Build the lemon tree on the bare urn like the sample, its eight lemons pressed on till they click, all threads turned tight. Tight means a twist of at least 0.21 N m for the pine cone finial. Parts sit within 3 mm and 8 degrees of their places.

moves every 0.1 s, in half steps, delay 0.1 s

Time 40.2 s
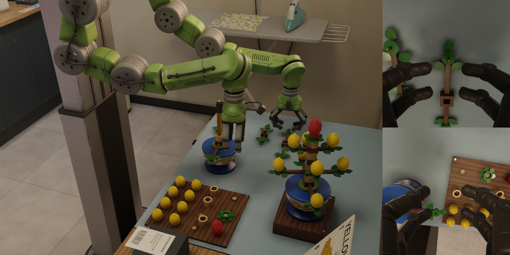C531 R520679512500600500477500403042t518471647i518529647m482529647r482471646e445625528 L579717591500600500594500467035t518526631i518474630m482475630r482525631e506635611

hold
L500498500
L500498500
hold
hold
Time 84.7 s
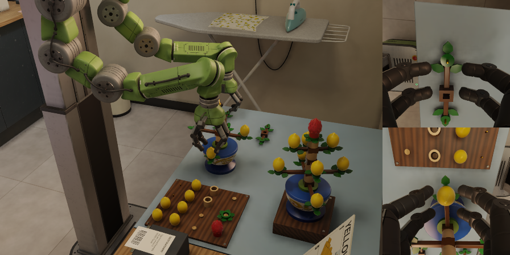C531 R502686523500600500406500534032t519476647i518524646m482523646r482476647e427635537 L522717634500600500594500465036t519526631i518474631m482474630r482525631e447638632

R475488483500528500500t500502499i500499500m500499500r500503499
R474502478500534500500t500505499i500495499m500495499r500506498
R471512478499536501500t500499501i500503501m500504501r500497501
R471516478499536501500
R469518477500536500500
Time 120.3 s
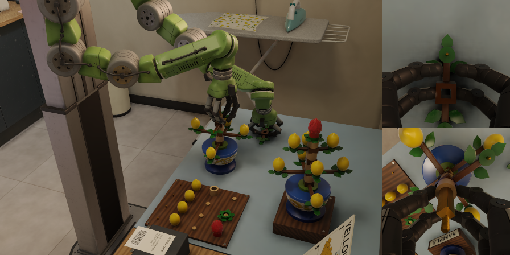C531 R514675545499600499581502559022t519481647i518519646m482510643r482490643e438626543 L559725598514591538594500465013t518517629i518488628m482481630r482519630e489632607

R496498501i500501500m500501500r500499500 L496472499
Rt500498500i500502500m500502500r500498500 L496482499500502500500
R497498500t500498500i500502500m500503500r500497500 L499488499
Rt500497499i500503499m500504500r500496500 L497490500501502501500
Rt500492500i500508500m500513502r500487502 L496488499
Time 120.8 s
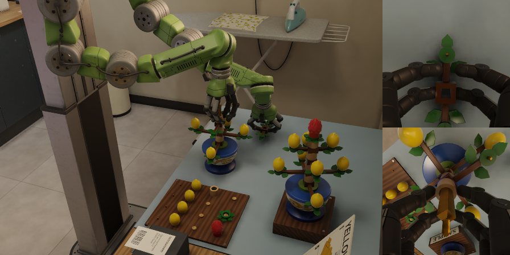C531 R513675545501600496581502559028t519478647i518522647m482512643r482488643e437627543 L559719598515591538593500464013t518517629i518488628m482481630r482519630e486633608

R497494500t500494500i500506500m500514503r500486503 L496488499500502500500
R497472500m500512502r500488502 L496488499
R497446500i500502500m500507501r500493501 L496488499500502500500
R497434500m500504501r500496501 L497486500
R497436497500498500500i500499500m500501501r500499501 L499486499500502500500
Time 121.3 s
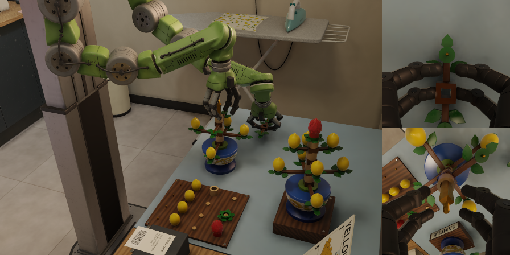C531 R513668545501600496581502559041t519471647i518529646m482527646r482473646e437624543 L559717598515591538592500462013t518517629i518488628m482481630r482519630e485633608

R502458482500492500500t500504499i500494499m500495499r500505499 L496488499500502500500
R506490461501486501500t500502500i500498500m500499500r500501500 L494486497500504500500
R509532446501482501500t500503499i500496499m500496499r500504499 L490468487500518500500
R512562438503478500500t500499501i500502501m500502501r500498501 L484452474500530500500
R511576434503476500500e505528476 L479444470500536500500
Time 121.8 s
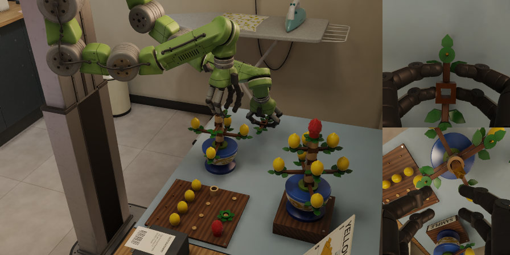C531 R515666536500600497573502568034t519474646i518525646m482525646r482475646e440620541 L558711595519591536588500453013t518517629i518488628m482481630r482519630e482634609

R508578434501476499500r500498501e508522476 L478440468500536500500e460500511
R504580435501476499500 L479440470500536500500e463504511
R500582436501476499500 L478444471500538500500
R491578439501476499500 L479442470500538500500
R477578442500476500500 L478444468501536501500
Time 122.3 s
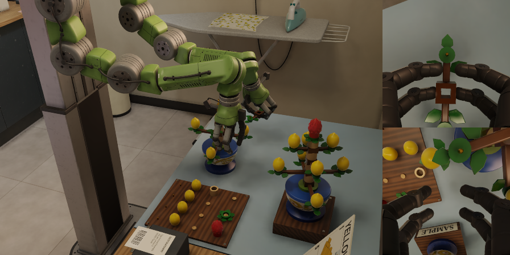C531 R517687518500600500556500583038t519473647i518527647m482527647r482473647e441626534 L552695587531591527567500425013t518517629i518488628m482481630r482519630e470634613

R463576447499476499500 L479444467500536500500
R453570457499478499500 L477444467500536500500
R461558471500486500500 L475444468500536500500
R476544484500492500500 L475446466500536500500
R492524494 L475448466500536500500
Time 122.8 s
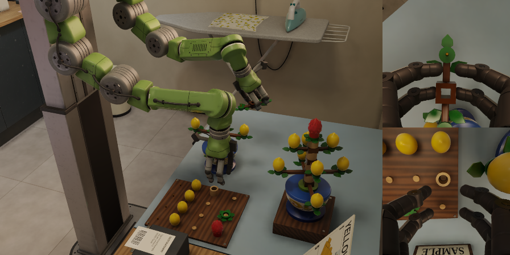C531 R508705506499600501540500591038t519473647i518527647m482527647r482473647e436633530 L547680577538591515537500407013t518517629i518488628m482481630r482519630e463632615

L474448464501536501500
L474448464501536501500
L472448463500536500500
L471450461499536501500
L470450460499538501500
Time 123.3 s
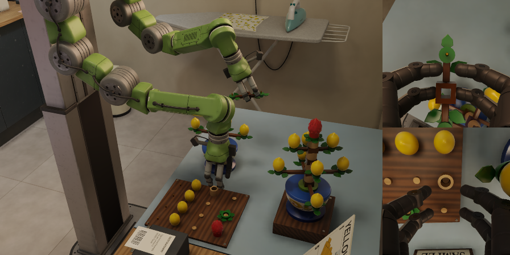C531 R508708506499600500539500592038t519473647i518527647m482527647r482473647e436634530 L540666566541591502504500400013t518517629i518488628m482481630r482519630e459629616

L468450461500538500500
L470452463500536500500
L474462467500530500500
L478476474499524501500
L486488486499514501500
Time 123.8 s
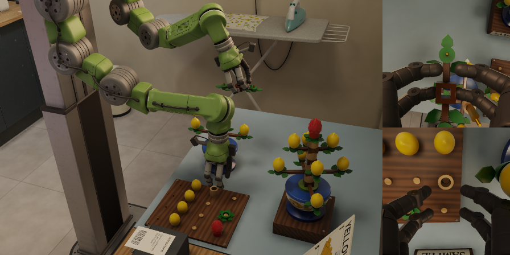C531 R508707506499600500539500592038t519473647i518527647m482527647r482473647e436634530 L532655556540591489472501404013t518517629i518488628m482481630r482519630e457625615

hold
hold
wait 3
L500500503
hold
hold
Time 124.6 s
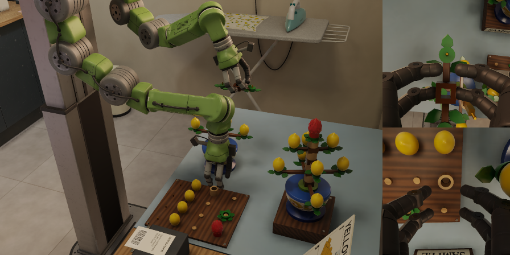C531 R508707506499600500539500592038t519473647i518527647m482527647r482473647e436634530 L531654555539591487468500405013t518517629i518488628m482481630r482519630e457624615

hold
R499518501 L478500491
R499538501499500499500 L458502482501500499500
R497544503 L449502479
R499540501t500504500i500497500m500497500r500503500 L451502478
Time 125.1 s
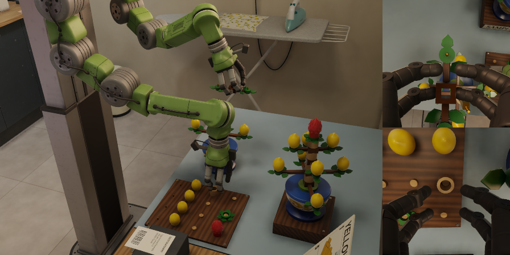C531 R508713506500600500539500592038t519473647i518527647m482527647r482473647e436635530 L526654552539591487468501405013t518517629i518488628m482481630r482519630e455625615

R499532501t500509500i500491500m500491500r500509500 L451506478500498500500
R497522500t500512500i500487500m500488500r500512500 L457508481
R499510501t500504499i500495499m500495499r500505499 L471518487501500501500
Rt500506497i500491496m500492497r500508497 L486526494
Rt500507497i500489496m500493497r500507497 L494530500500500500500
